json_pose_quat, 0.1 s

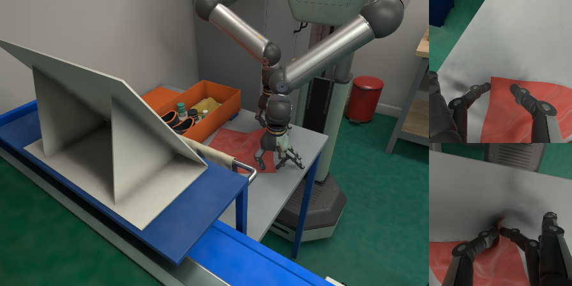R 377 -58 30, 0 0 -100, -26 97 0, 0, tips 0 -12 144, 23 83 144, 0 5 144, -23 78 145. L 575 59 21, 2 -3 -100, 62 -78 3, 33, tips 0 26 145, 23 -102 129, 0 -25 147, -23 -103 129. Base. Camera 1274 372 711, -62 -49 -61, -59 80 -5
{"right": {"position": [0.377, -0.058, 0.030], "rotation": [0.000, -0.129, 0.992, 0.000], "gripper": 0.000, "thumb": [0.000, -0.012, 0.144], "index": [0.023, 0.083, 0.144], "middle": [0.000, 0.005, 0.144], "ring": [-0.023, 0.078, 0.145]}, "left": {"position": [0.575, 0.059, 0.021], "rotation": [0.017, 0.944, 0.329, 0.003], "gripper": 0.033, "thumb": [0.000, 0.026, 0.145], "index": [0.023, -0.102, 0.129], "middle": [0.000, -0.025, 0.147], "ring": [-0.023, -0.103, 0.129]}, "base": [0.000, 0.000, 0.000]}

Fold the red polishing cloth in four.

{"right": {"thumb": [0.000, -0.007, 0.141], "index": [0.023, 0.088, 0.140], "middle": [0.000, -0.002, 0.141], "ring": [-0.023, 0.079, 0.145]}, "left": {"position": [0.575, 0.058, 0.018], "index": [0.023, -0.101, 0.129]}}
